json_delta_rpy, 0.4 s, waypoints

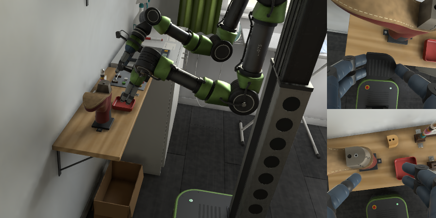R 564 -43 1062, 42 -2 -91, -6 -100 0, 65, tips 0 -41 145, 12 40 146, -12 40 146. L 499 120 1013, 37 -10 -93, 2 -99 11, 41, tips 0 29 144, 12 -29 146, -12 -29 146. Camera 278 1272 1674, 5 -86 -52, -99 -12 10

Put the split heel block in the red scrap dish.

{"right": {"position": {"x": 50.1, "y": 58.6, "z": -14.6}, "rotation": {"roll": -0.1, "pitch": 0.1, "yaw": 2.0}, "grip": 0.52, "thumb": {"thumb_x": 0.0, "thumb_y": -0.3, "thumb_z": 0.0}, "index": {"index_x": 0.0, "index_y": -0.1, "index_z": 0.1}, "middle": {"middle_x": 0.0, "middle_y": -0.1, "middle_z": 0.1}}, "left": {"position": {"x": -3.8, "y": 10.3, "z": -6.8}, "rotation": {"roll": 0.6, "pitch": -1.3, "yaw": 0.3}, "grip": 0.21, "thumb": {"thumb_x": 0.0, "thumb_y": -26.9, "thumb_z": -9.9}, "index": {"index_x": 0.0, "index_y": 23.7, "index_z": -7.2}, "middle": {"middle_x": 0.0, "middle_y": 22.8, "middle_z": -7.0}}}
